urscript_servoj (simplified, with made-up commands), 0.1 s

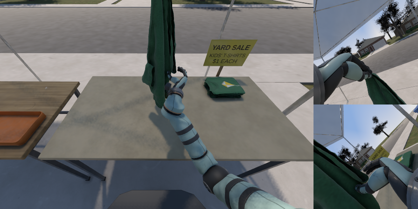R joints 34 0 -21 99 -48 -60 164, 615 -83 293, 91 39 15, 38 -92 9, 43, tips 13 12 104, 17 67 105, 4 68 105. L joints 161 19 -144 62 124 -49 104, 629 -13 612, 64 -11 -76, -75 -34 -57, 0, tips 11 -34 105, 18 -40 105, 3 -42 106. Torso joints 261. Base. Head 0 41. Camera 133 0 587, 67 0 -74, 0 -100 0
right: servoj([0.5884, -0.0077, -0.3739, 1.7227, -0.8338, -1.0467, 2.8577])
right: rq_move(118)
right: set_thumb([0.013, 0.012, 0.104])
right: set_index([0.017, 0.067, 0.105])
right: set_middle([0.004, 0.068, 0.105])
left: servoj([2.8178, 0.3369, -2.5190, 1.0811, 2.1616, -0.8492, 1.8190])
left: rq_move(255)
left: set_thumb([0.011, -0.034, 0.105])
left: set_index([0.018, -0.040, 0.105])
left: set_middle([0.003, -0.042, 0.106])
set_torso([0.261])
set_base([0.000, 0.000, 0.0000])
set_head([-0.0010, 0.7217])

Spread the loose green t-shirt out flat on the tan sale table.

right: servoj([0.5922, -0.0056, -0.3732, 1.7165, -0.8329, -1.0458, 2.8610])
right: rq_move(117)
right: set_thumb([0.013, 0.011, 0.104])
right: set_index([0.017, 0.067, 0.106])
right: set_middle([0.004, 0.067, 0.105])
left: servoj([2.8188, 0.3367, -2.5198, 1.0833, 2.1612, -0.8487, 1.8209])
left: set_thumb([0.019, -0.072, 0.081])
left: set_index([0.014, -0.017, 0.090])
left: set_middle([0.004, -0.027, 0.097])
set_base([0.000, 0.000, -0.0001])
